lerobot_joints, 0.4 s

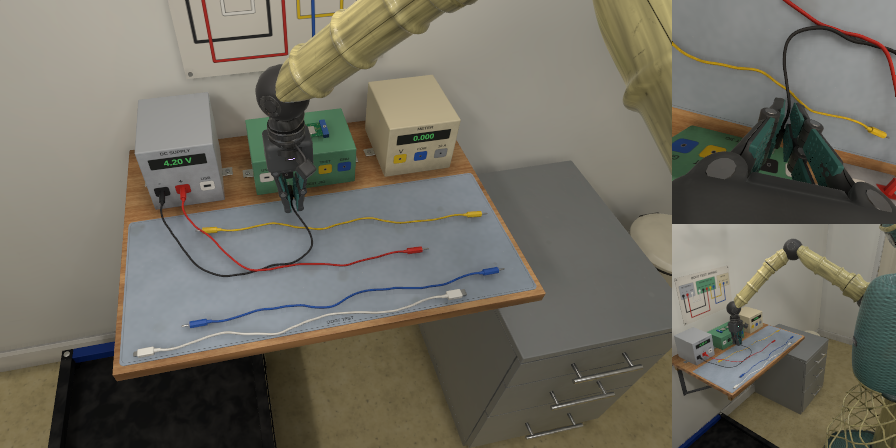R joints 121 29 18 86 -45 -45 52, 826 -366 58, -1 0 -100, 54 84 0, 10. Torso joints 678. Camera 289 66 755, 46 -48 -75, -71 -70 1
{"j1.pos": 121.1, "j2.pos": 28.8, "j3.pos": 17.9, "j4.pos": 86.3, "j5.pos": -44.6, "j6.pos": -45.5, "j7.pos": 52.0, "grip.pos": 9, "t1.pos": 677.6}

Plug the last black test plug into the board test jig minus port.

{"j1.pos": 120.6, "j2.pos": 29.1, "j3.pos": 18.2, "j4.pos": 85.3, "j5.pos": -44.4, "j6.pos": -45.6, "j7.pos": 51.4, "grip.pos": 0, "t1.pos": 678.3}
